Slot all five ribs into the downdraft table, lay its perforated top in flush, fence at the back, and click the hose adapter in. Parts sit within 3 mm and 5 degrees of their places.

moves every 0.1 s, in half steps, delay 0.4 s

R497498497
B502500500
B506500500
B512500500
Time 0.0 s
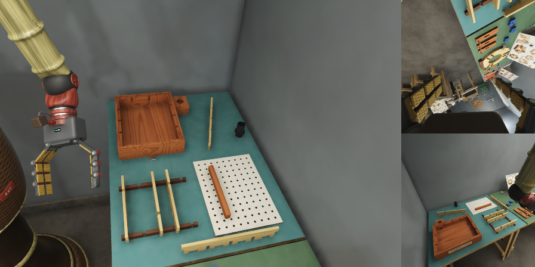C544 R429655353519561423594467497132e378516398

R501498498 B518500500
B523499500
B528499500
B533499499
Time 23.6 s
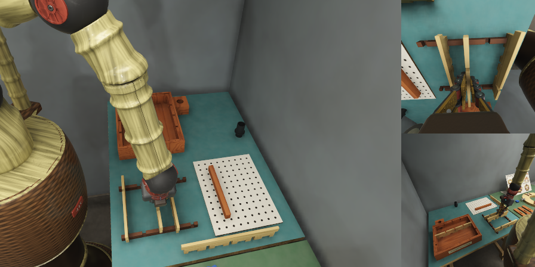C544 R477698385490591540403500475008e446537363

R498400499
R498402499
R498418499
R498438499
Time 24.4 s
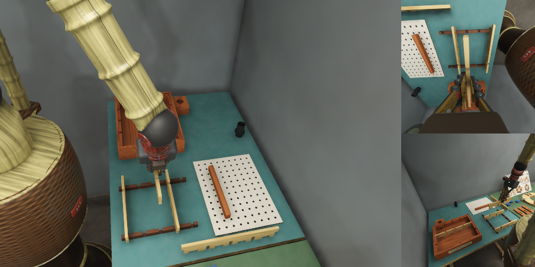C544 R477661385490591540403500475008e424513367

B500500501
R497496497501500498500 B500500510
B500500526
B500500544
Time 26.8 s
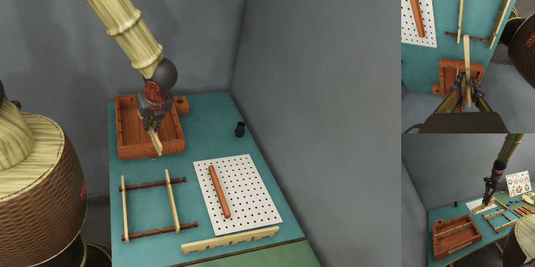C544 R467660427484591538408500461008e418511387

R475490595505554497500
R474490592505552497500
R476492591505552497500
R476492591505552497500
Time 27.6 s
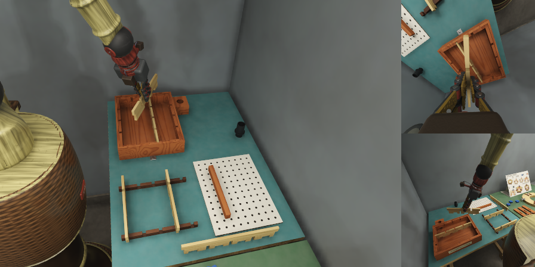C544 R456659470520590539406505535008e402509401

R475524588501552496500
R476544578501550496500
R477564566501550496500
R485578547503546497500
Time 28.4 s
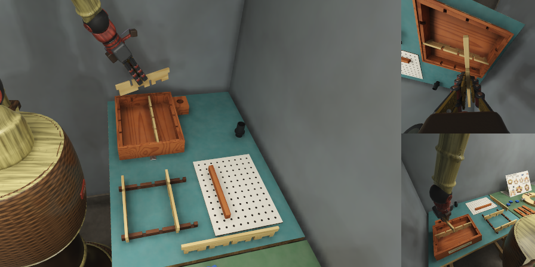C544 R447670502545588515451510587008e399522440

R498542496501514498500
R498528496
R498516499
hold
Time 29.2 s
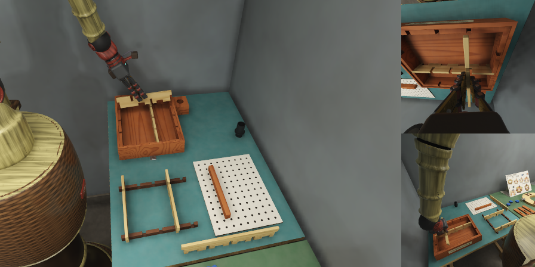C544 R447692505549587503476510597008e400539455

hold
hold
hold
hold
hold
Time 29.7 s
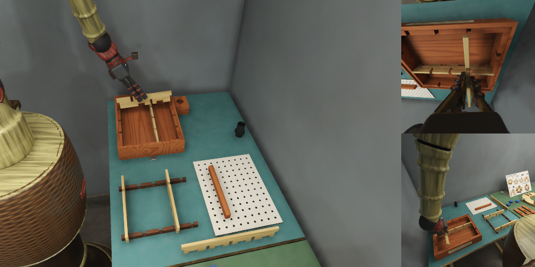C544 R447692505548587502476510597008e400539455

R497496497
hold
hold
R498496499
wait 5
R498500496
R498504496
R500508497
R500508497500498500500
R500508497
R498508496
R495508496
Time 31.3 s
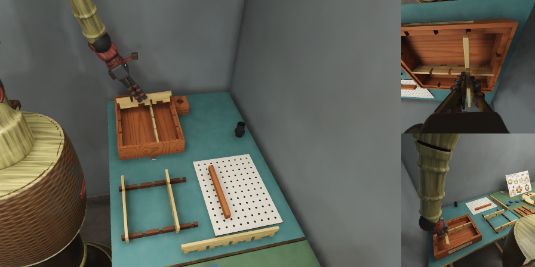C544 R447693505548587502476510597008e401540456

R492504494
R489500494
R491500495500500503500
R494504498499500507500
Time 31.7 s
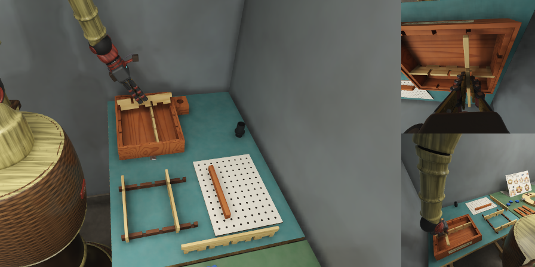C544 R447696505548588503476511596008e401542456

R497508497498500512500
R497510497498502509500
R497510497499502507500
R497510497
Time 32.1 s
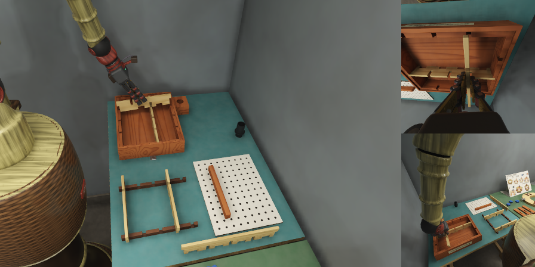C544 R446696505548588503475510596008e401542457

R497510495499500504500
R497510495
R497510495
R497510495
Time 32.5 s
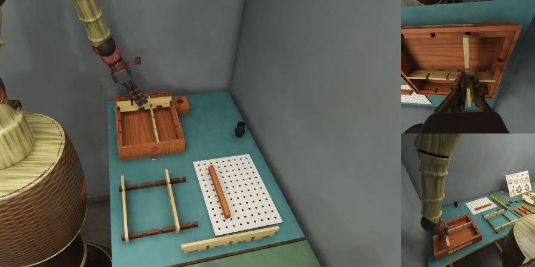C544 R447699505542591501475510596008e404543458

R498510496
R497510497
R496506502
R495500506
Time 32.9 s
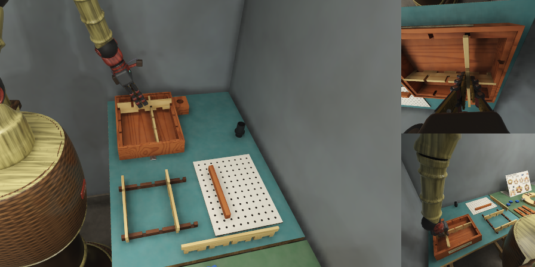C544 R447701505542591501475511596008e404544459

R495500506503500503500
R497498500513500503500
R498500499522500505500
R500502497525498507500
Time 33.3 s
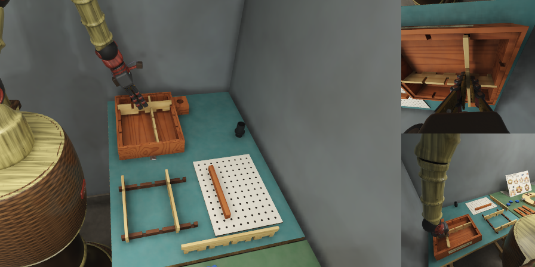C544 R447703506542591501475511596008e405546460

R499502494521500506500
R499502492513500503500
R499500489
R499500492498500499500
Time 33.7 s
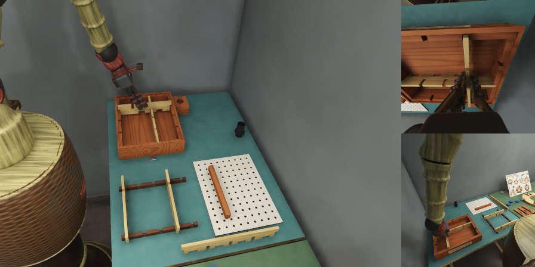C544 R447704505539592511475499597008e406546455

R498500493494500498500
R498504496491500498500
R497506497491500498500
R497508497493500499500
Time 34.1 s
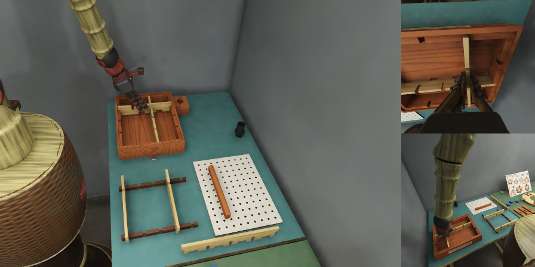C544 R447705505537591517475493597008e406547451

R497508497
R495508496
R495510496
R495510496
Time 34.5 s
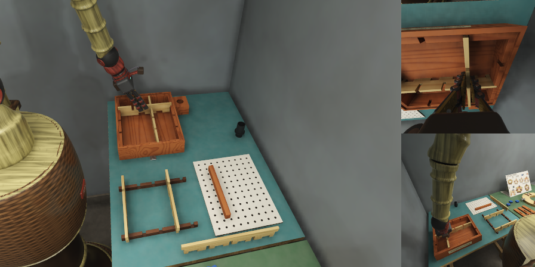C544 R447706505538592511475499597008e406548455

hold
hold
R497500497500500500521
R497498497
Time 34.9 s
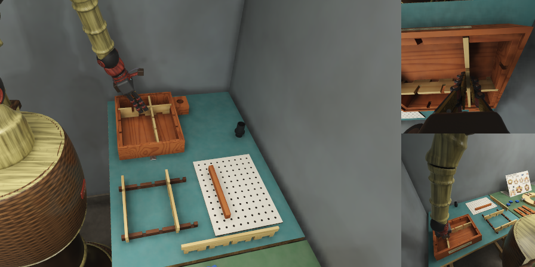C544 R447709505539592510475499597008e406550456

hold
hold
hold
hold
hold
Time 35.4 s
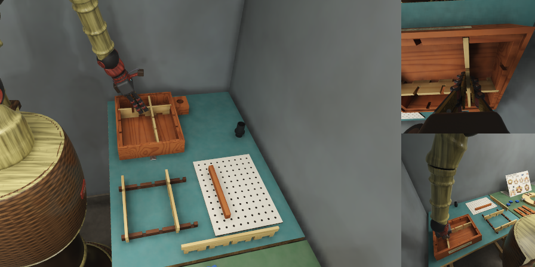C544 R447709505539592510475500597008e406550456

hold
hold
R498474496
R498448496
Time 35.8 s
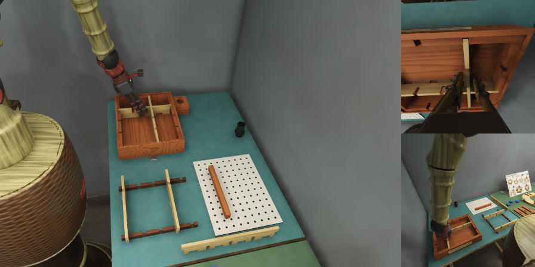C544 R447709505539592510475500597030e406550456

R499418494497496497500
R501406483491492498500
R514416454487484497500
R527440422480478497500
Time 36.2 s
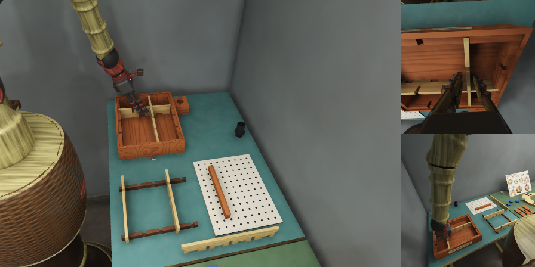C544 R447705505539592511475499597029e406546455

R536468398474472497500
R538482395471468497500
R538494392467466499500
R535496392464466500500
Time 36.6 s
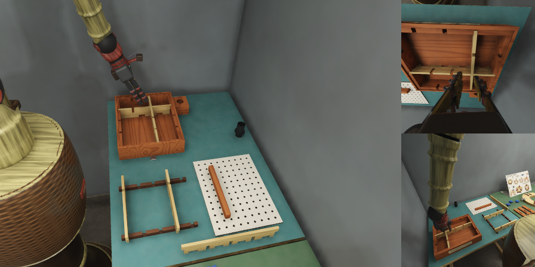C544 R449689497540592507465508593029e406532447

R535498392463466504500
R534498394461466507500
R533500398461466510500
R532500400463466514500
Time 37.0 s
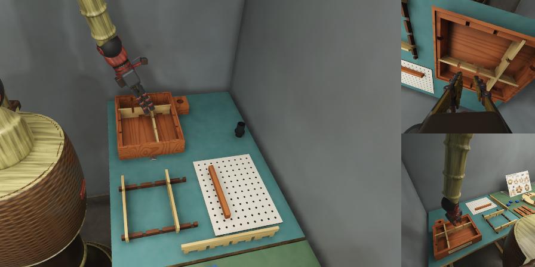C544 R459687473540592496442529576029e412527441

R532500400465466518500
R531498401465466521500
R531500401467466522500
R531498401470466525500
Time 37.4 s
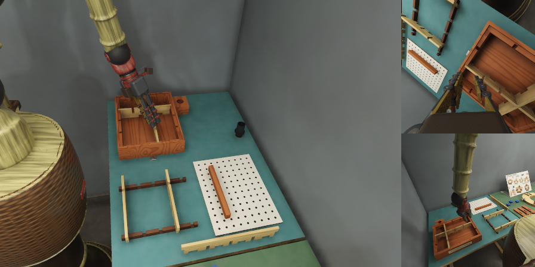C544 R466687453535592482423539550029e421525438

R531498397475466528500
R533498395477466528500
R535500392480464528500
R534502394483466527500
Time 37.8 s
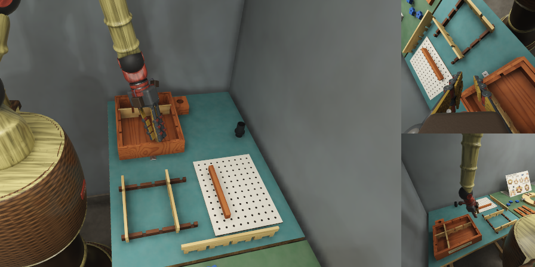C544 R473688434526592469408533521029e432525432

R532504400487468526500
R531508407491472521500
R525516420492476517500
R521522435494482513500
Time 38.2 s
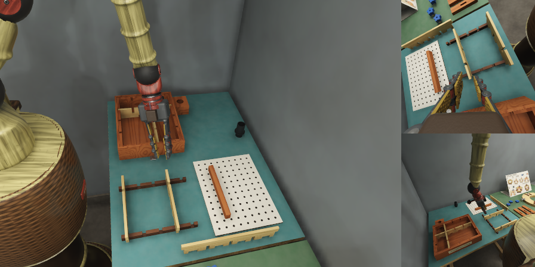C544 R480688415517592463401517498029e443525422

R514526454495486509500
R509526469498490506500
R503522484497494503500
R501514493
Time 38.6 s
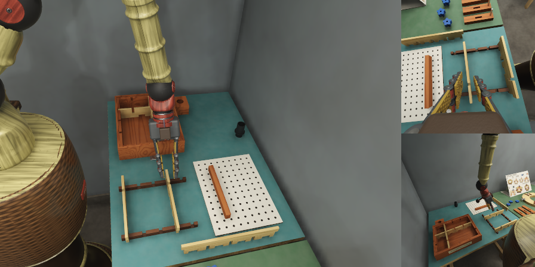C544 R487692398510592461402502479029e452528412

hold
hold
hold
hold
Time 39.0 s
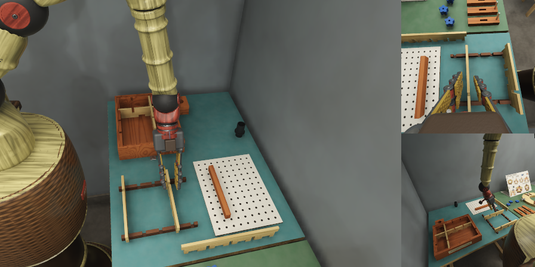C544 R488697395509591460403499476029e457532411

hold
hold
hold
R498498499
hold
